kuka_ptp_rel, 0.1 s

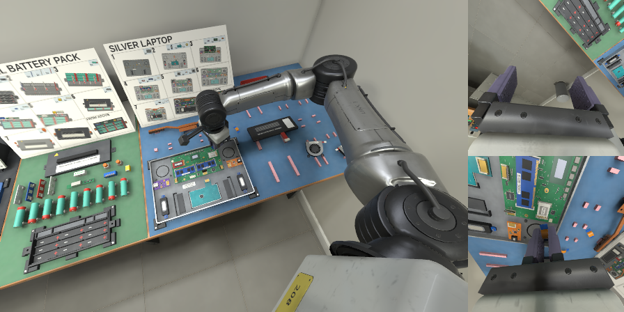R joints 77 54 -89 112 79 -85 -25, 477 -258 75, 1 -1 -100, 99 -12 1, 12. L joints 125 60 -112 93 107 -98 31, 511 403 334, 0 0 -100, 0 -100 0, 94. Torso joints 302. Base. Head -48 62. Camera 203 -48 612, 31 -35 -88, -74 -67 0

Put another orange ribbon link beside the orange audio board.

R: PTP_REL {A1 -0.59, A2 0.31, A3 -0.30, A4 3.00, A5 -0.85, A6 -0.29, A7 8.27}
R: GRIP(9.0)
L: PTP_REL {A1 0.11, A2 -0.07, A3 0.05, A4 -0.17, A5 0.06, A6 -0.17, A7 -0.08}
SET_torso({t1 -1.4})
